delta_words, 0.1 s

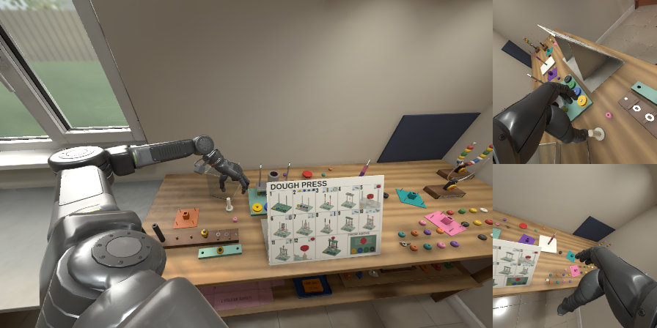R 517 146 253, 0 100 0, 42 0 91, 96, tips 15 -12 123, 21 106 124, 4 106 125, -13 107 122, -28 104 102. L -54 485 481, 0 100 0, -100 0 7, 65, tips 15 -7 125, 24 -87 125, 6 -87 126, -10 -41 66, -21 -39 60. Base. Head 40 36. Camera 644, 0 59 80, 100 0 0

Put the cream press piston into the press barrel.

R right 1 down 1 away 1 L left 13 down 22 away 11 cw 11t500500500i500500500m500500500r500500499l500500499 B500500500 E500500
